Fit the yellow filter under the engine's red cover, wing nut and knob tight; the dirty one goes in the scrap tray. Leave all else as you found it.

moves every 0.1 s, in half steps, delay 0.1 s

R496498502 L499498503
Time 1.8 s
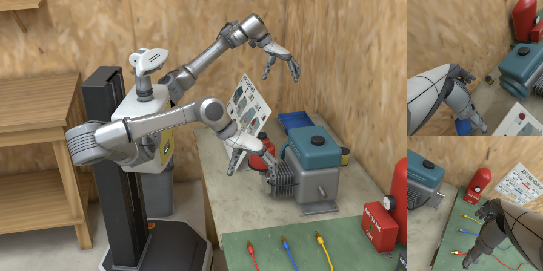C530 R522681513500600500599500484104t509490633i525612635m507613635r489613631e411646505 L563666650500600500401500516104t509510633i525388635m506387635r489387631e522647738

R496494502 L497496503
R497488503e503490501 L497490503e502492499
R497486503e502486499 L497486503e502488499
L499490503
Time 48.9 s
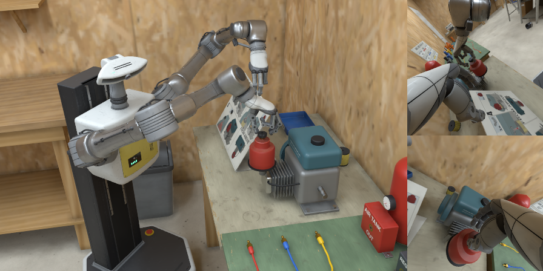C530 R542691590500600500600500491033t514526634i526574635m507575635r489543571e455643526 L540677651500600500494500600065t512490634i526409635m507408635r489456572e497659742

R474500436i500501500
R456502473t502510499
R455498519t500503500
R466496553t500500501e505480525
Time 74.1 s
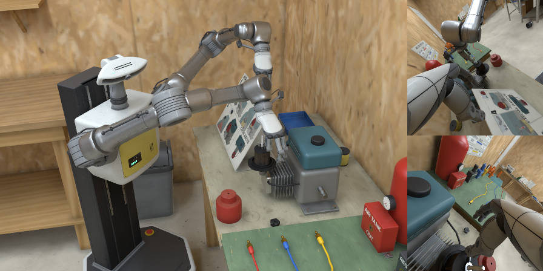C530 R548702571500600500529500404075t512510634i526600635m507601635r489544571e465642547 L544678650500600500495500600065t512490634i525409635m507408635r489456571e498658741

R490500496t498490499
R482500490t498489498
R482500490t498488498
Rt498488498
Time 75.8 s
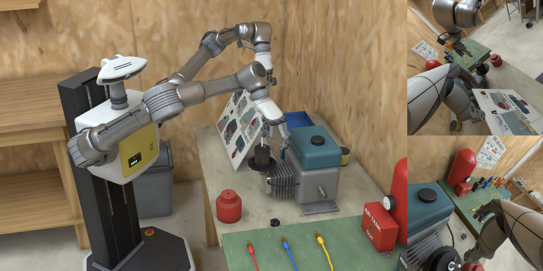C530 R547689571499600500551500414084t510501633i526600635m507601635r489544571e459636543 L544678650500600500495500600065t512490634i525409635m507408635r489456571e498658741

R503508506500472500500
R501520504501478499500
R500536503501486499500e503514486
R499546501
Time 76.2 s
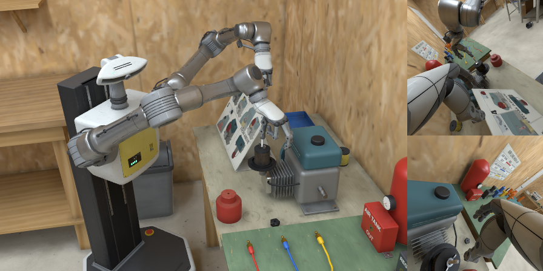C530 R549691572499600500569500427083t510501634i526600635m507601635r489544571e458638537 L544678650500600500495500600065t512490634i525409635m507408635r489456571e498658741

R497544500
R497540497
R499526501
R503508509
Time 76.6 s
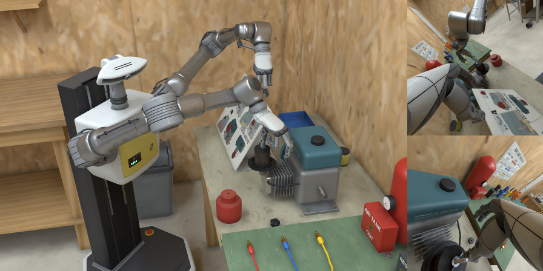C530 R549701572500600500570500429083t510501634i526600635m507601635r489544571e459642535 L544678650500600500495500600065t512490634i525409635m507408635r489456571e498658741

R507498513
R510496516
R513498516
R513498518
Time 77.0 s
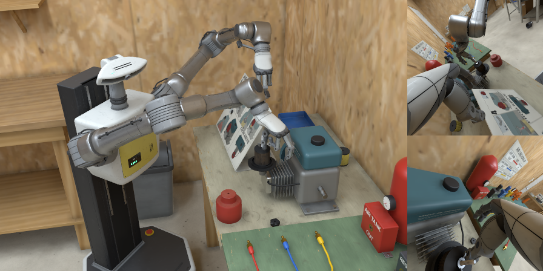C530 R551702574500600500570500429082t511502634i526600635m507601635r489544571e461643537 L544678650500600500495500600065t512490634i525409635m507408635r489456571e498658741

R511498517
R508498514t500499499
R504498510t500498499
hold
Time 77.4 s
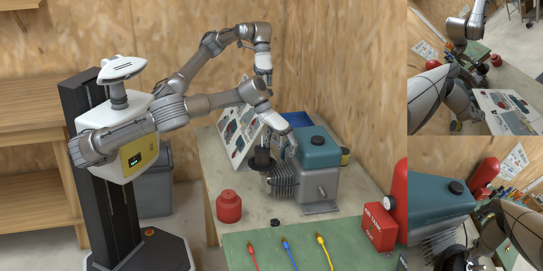C530 R554702577500600500570500429081t511503634i526600635m507601635r489544571e464644541 L544678650500600500495500600065t512490634i525409635m507408635r489456571e498658741

hold
Rt500497500
hold
R494496506t499496500
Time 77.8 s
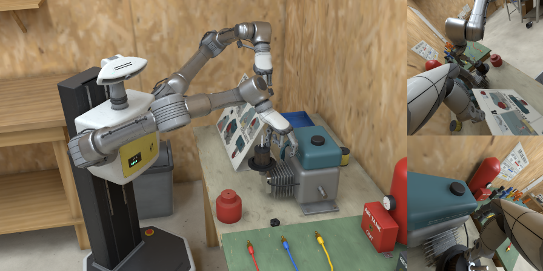C530 R554702578500600500570500429082t511503634i526600635m507601635r489544571e464644542 L544678650500600500495500600065t512490634i525409635m507408635r489456571e498658741

R491496514
R487498521
R481498521
R469498514e493488501
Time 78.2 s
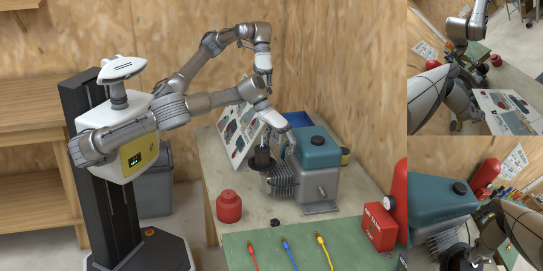C530 R553702581500600500570500429082t511502634i526600635m507601635r489544571e464644543 L544678650500600500495500600065t512490634i525409635m507408635r489456571e498658741

R459498504e486484489
R459498487e485488476
R468496470e483492469
R485498459
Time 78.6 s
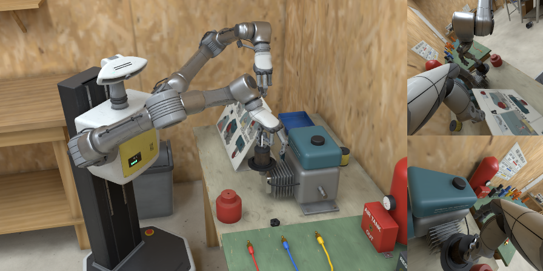C530 R546702581501600500570499429084t510500634i526600635m507601635r489544571e461640540 L544678650500600500495500600065t512490634i525409635m507408635r489456571e498658741

R503498458
R523498469t500502500
R535496488
R537496509t501506500
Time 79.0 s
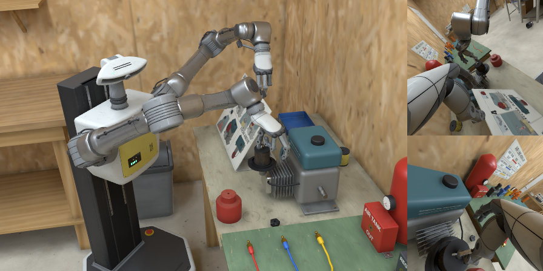C530 R548702574500600500570500429088t510496633i526600635m507601635r489544571e459641535 L544678650500600500495500600065t512490634i525409635m507408635r489456571e498658741

R531498529t501506500
R518500547t501505500
R500498548
R474498534
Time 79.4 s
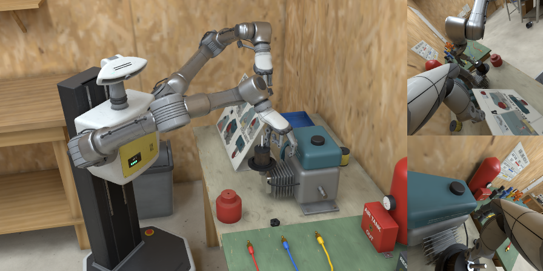C530 R554702579499600500571501429080t511505633i526600635m507601635r489544571e464644541 L544678650500600500495500600065t512490634i525409635m507408635r489456571e498658741

R456496512t499497500e487482496
R455496491t499496500
R462498476t499495500
R478498466t499495500
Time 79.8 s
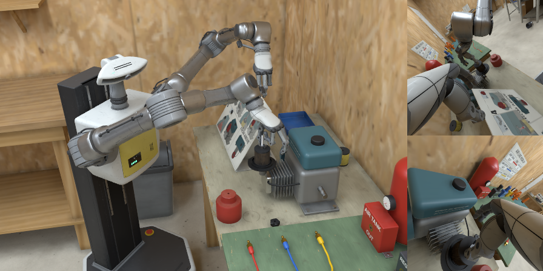C530 R546702581500600500570500429080t511504634i526600635m507601635r489544571e461641541 L544678650500600500495500600065t512490634i525409635m507408635r489456571e498658741

R493498459t499496500
R516498465
R533498479
R537498500t501504501
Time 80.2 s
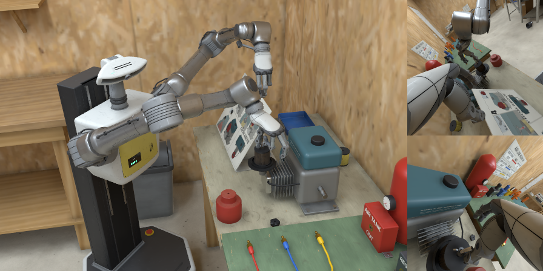C530 R547702574500600500570500429088t510496633i526600635m507601635r489544571e459641535 L544678650500600500495500600065t512490634i525409635m507408635r489456571e498658741

R534498520t501506501
R525498540t501506501
R511500554e518502547
R484498544e503490525
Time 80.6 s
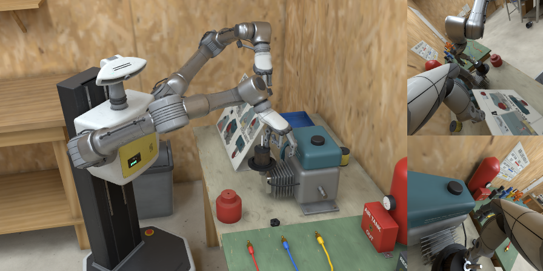C530 R553702578499600500571501429081t511504634i526600635m507601635r489544571e463644540 L544678650500600500495500600065t512490634i525409635m507408635r489456571e498658741

R462496524e491486503
R453496498t500497499
R459498481t499496499
R472498469t499496499
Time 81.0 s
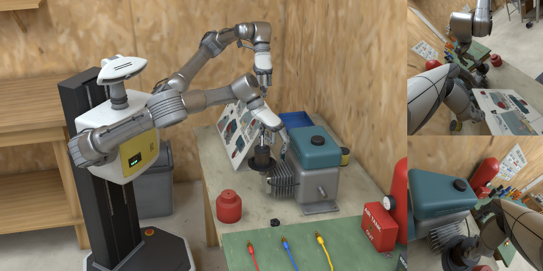C530 R547701582500600500570500429080t511505634i526600635m507601635r489544571e462641542 L544678650500600500495500600065t512490634i525409635m507408635r489456571e498658741

R486498460t499496500
R507498462t500498500
R527498471
R537498492
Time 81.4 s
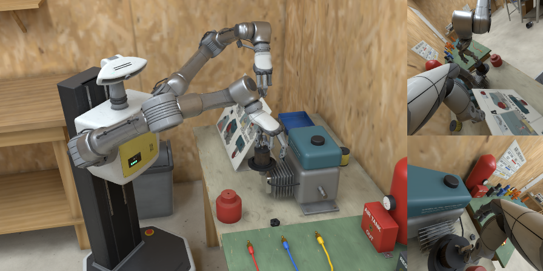C530 R546701575500600500570500429088t510497633i526600635m507601635r489544571e459641535 L544678650500600500495500600065t512490634i525409635m507408635r489456571e498658741

R537496512t501505501
R528498534t501505501
R517500548t501504500e521504547
R493498544t500502500e508494531
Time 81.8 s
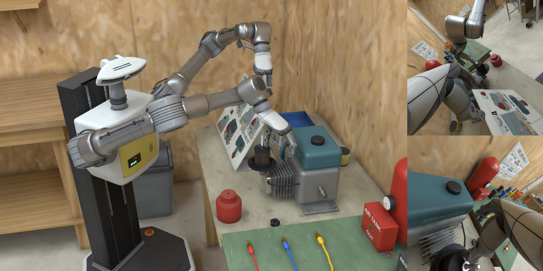C530 R553701577499600500571501429082t511503634i526600635m507601635r489544571e463644540 L544678650500600500495500600065t512490634i525409635m507408635r489456571e498658741

R470496532e497488511
R456496510t499497500
R455498488t499495500
R465498473
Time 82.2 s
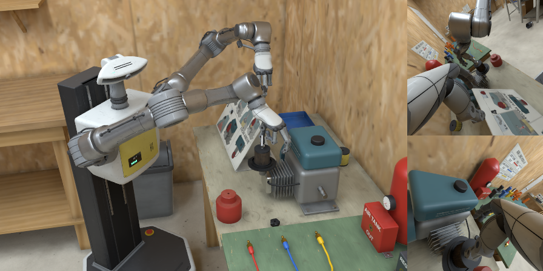C530 R548701582500600500570500429080t511505634i526600635m507601635r489544571e462641542 L544678650500600500495500600065t512490634i525409635m507408635r489456571e498658741

R479498464t499495499
R500498460
R520498463
R534496483
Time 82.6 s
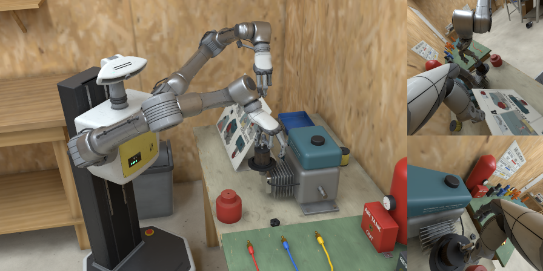C530 R546701575500600500570500429087t510497633i526600635m507601635r489544571e459640535 L544678650500600500495500600065t512490634i525409635m507408635r489456571e498658741

R538496505t500503500
R531498526t501504500
R520498540e519506545
R498496541
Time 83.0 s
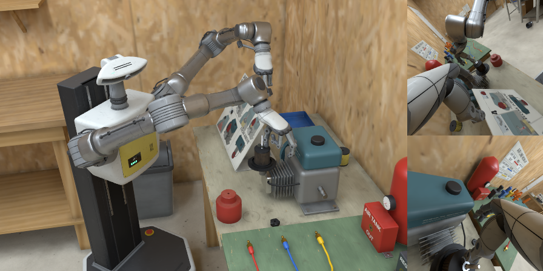C530 R553701577499600500570501429083t511501633i526600635m507601635r489544571e463643539 L544678650500600500495500600065t512490634i525409635m507408635r489456571e498658741

R477496534
R462498515
R458498497
R465498484
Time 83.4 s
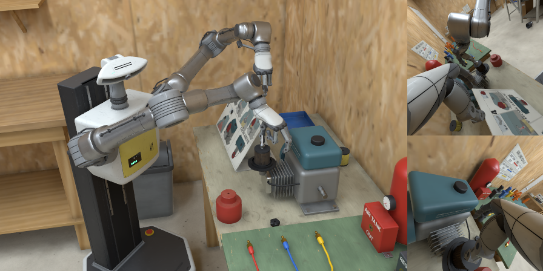C530 R548701583500600500570500429083t511502633i526600635m507601635r489544571e462641543 L544678650500600500495500600065t512490634i525409635m507408635r489456571e498658741

R476498479
R486498477
R493498482
R496498490
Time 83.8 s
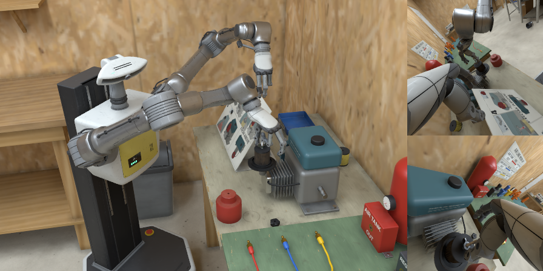C530 R544701578500600500570500429083t511502633i526600635m507601635r489544571e459640537 L544678650500600500495500600065t512490634i525409635m507408635r489456571e498658741

hold
hold
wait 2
R496498496
hold
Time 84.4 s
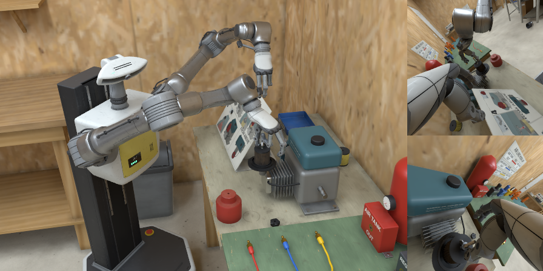C530 R544701578500600500570500429083t511502633i526600635m507601635r489544571e459640536 L544678650500600500495500600065t512490634i525409635m507408635r489456571e498658741

hold
hold
R486500517t501505501i500497500m500496501
R476504532t501509501i500493500m500493500
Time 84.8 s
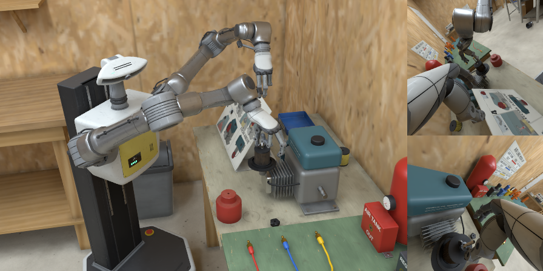C530 R544701577500600500570500429083t511502633i526600635m507601635r489544571e459640536 L544678650500600500495500600065t512490634i525409635m507408635r489456571e498658741

R474504537t502511501i500490500m500490500e503492520
R477504534t502510500i500490500m500490500e503492520
R484500521t501509500i500490500m500489500
Rt501509500i500490500m500489500
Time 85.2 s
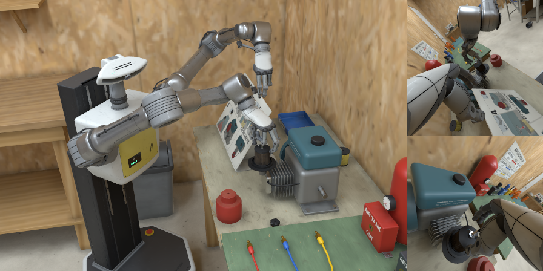C530 R540702585500600500570500429060t512513634i526590635m507590635r489544571e459638539 L544678650500600500495500600065t512490634i525409635m507408635r489456571e498658741

Rt501509500i500489500m500489500
Rt501509500i500495500m500495500
Rt500503500i500495500m500495500
Rt501503500i500496500
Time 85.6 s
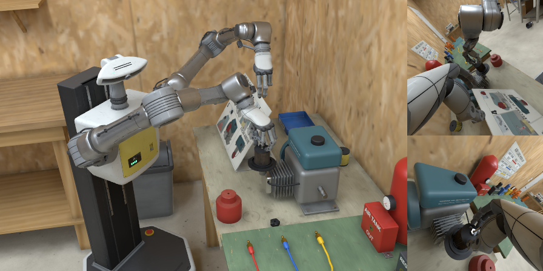C530 R539702585500600500570500429037t514524634i526578636m507577635r489544571e459638540 L544678650500600500495500600065t512490634i525409635m507408635r489456571e498658741

Rt500504499m500497499
Rt501511498i499494499m500495499r500500497
Rt500501500i500498500m500498500r500500501
Rt500501501i500496500m500496501r500500501
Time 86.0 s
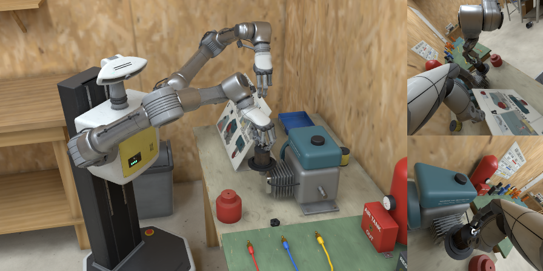C530 R539702585500600500570500429026t515531634i526573635m507573635r489544570e459638540 L544678650500600500495500600065t512490634i525409635m507408635r489456571e498658741

Rt500501501i500496500m500496500
Ri500495500m500495500
Rt501505500i500495500m500495500
Rt501504500i500496500m500496500
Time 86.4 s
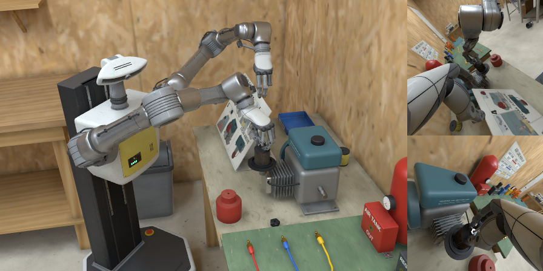C530 R539702585500600500570500429018t516533634i526567635m506568635r489544571e459638540 L544678650500600500495500600065t512490634i525409635m507408635r489456571e498658741

Rt501504500i500495500m500495500
Rt500499500i500495500m500495500
Rt500499500i500495500m500495500
Ri500494500m500501500
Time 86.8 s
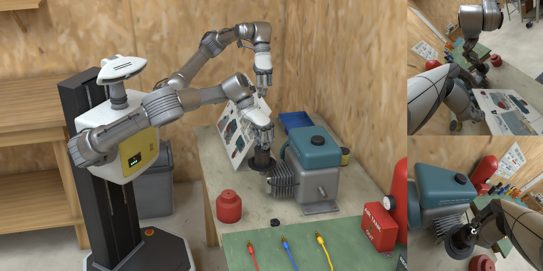C530 R539702586500600500570500429010t516535635i526562636m507562636r489544571e459638540 L544678650500600500495500600065t512490634i525409635m507408635r489456571e498658741

Rt501504499i500499499m500499499
Rt501511497i499497498m500495498r500500499
Rt502515496i498496498m500493497r500500497
R496498499500490500500t501513496i498494498r500500497
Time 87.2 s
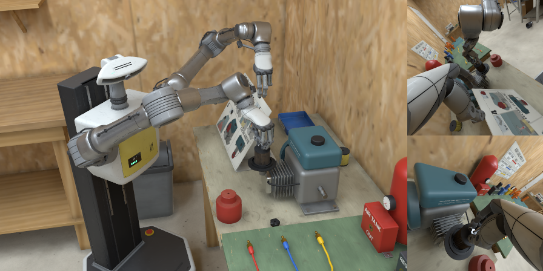C530 R539702585500600500570500429008t516536634i526560635m507561635r489544571e459638540 L544678650500600500495500600065t512490634i525409635m507408635r489456571e498658741

R497498500500470500500t501512497r500500497
R499496499500462500500t501511496r500500497
R497494497501476499500t501512496i499493497r500500497
R496494499501492499500t501513496m499493497r500500497
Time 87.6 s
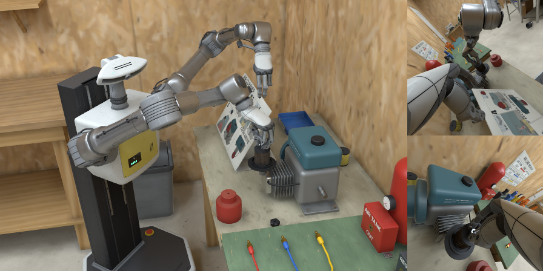C530 R539702586500600499582500442007t516537634i525560636m507561635r489544567e458639535 L544678650500600500495500600065t512490634i525409635m507408635r489456571e498658741

R497492500t501515495r500501497
R497492500t501515496r500501497
Rt501512497m500494498
Rt501511497i498494498r500501498
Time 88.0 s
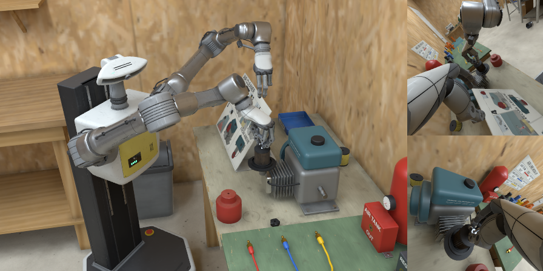C530 R539701585500600500584500445007t516537634i526559635m506560635r489545563e457639533 L544678650500600500495500600065t512490634i525409635m507408635r489456571e498658741

Rt501511496m500494497
Rt501512496r500501499
R497490500t501512497r500501499 Lt500502500i500498500m500498500
R497470500t500512497
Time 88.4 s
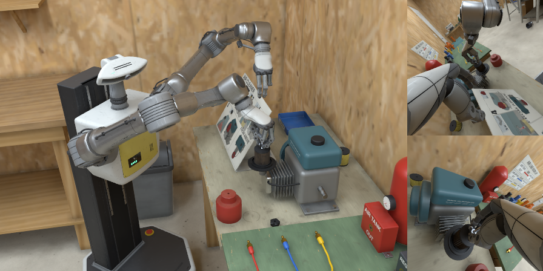C530 R539701585500600500584500445007t516537634i526560635m507560635r489546561e457639533 L544678650500600500495500600065t512490634i525409635m507408635r489456571e498658741

R497450500t500512497 L496498493
R496440499t500512496e489476514 L495498477
R496436496t500512496e484474513 L495500455
R493434490500496500500t500512496e483478503 L495502426
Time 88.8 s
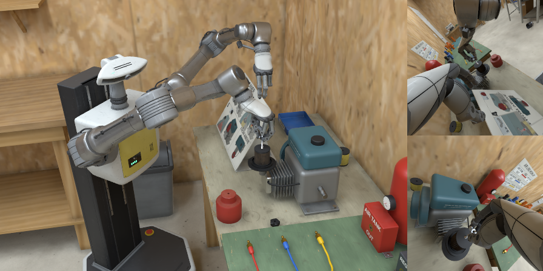C530 R539692585500600500584500445007t516537634i526560635m507560635r489546560e455635535 L544678648500600500495500600069t512492634i525407635m507407635r489456571e499657740

R485440473500488500500t500512497 L492504407
R472462443500478500500t500512497 L492506398e537460444
R461480423500470500500t500512496 L489504395e537458435
R457488413500466500500t500514495m500494497 L489502395e539462431
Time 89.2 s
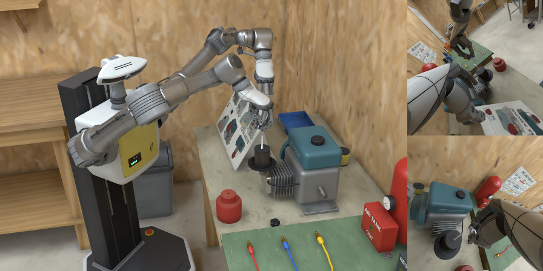C530 R536680579500600500588500453007t516537634i526560635m507560635r489546560e448632529 L543680630499600500495500600069t512492634i525407635m507407635r489456571e506650730

R457492416500466500500t500515495i498492497m500493497 L491504397e537466427
R458494418501466501500t500516495i498491497m500492496 L492506398
R457494416501464501500t500516495m499492496 L494506400
R458494415501464501500t500516495 L491508400
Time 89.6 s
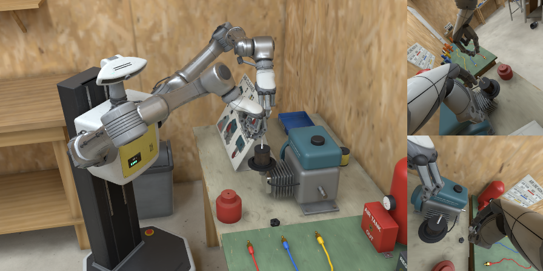C530 R527679561500600500597500477007t516537634i525560635m507560635r489546560e434636509 L541681607500600501495499600069t512492634i525407635m507407635r489456571e514642714

R458494418501468501500t500516494e435530440 L491516411e526480424
R461494423500470500500t500516495e440526450 L493538433e522492442
R465494436500474500500t500516495e452524460 L496556459e520506463
R478496457499482501500t500516495 L497566483e517514483
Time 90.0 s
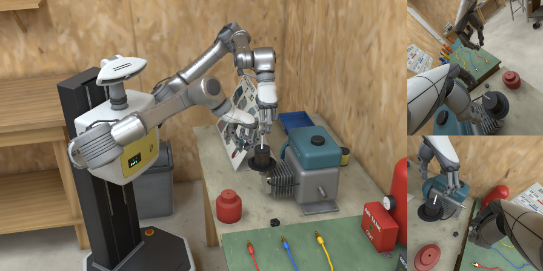C530 R518678543501600500600499502007t516537634i525560636m506560635r489546560e419643495 L540685588500600501495499600069t512492634i525407635m507407635r489456571e519638699

R489496480499490501500t500516495 L499566499
R494496494t500516495 L499568504
R497498500t500516495 L500562503
R497500500501500501500t500516495 L499554501
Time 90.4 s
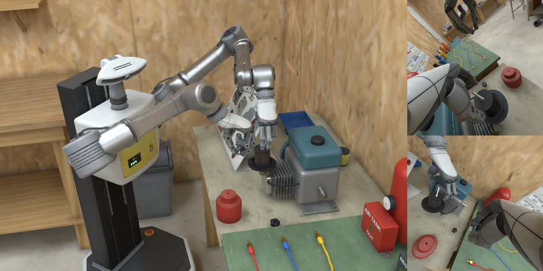C530 R515677537500600500599500512007t516537634i525560636m506560635r489546560e414645491 L540700586500600500495500600069t512492634i525407635m507407635r489456571e522641697

Rt500516495 L497538500
Rt500516495 L496518501e503502494
Rt500516495
Rt499516495 L497496500
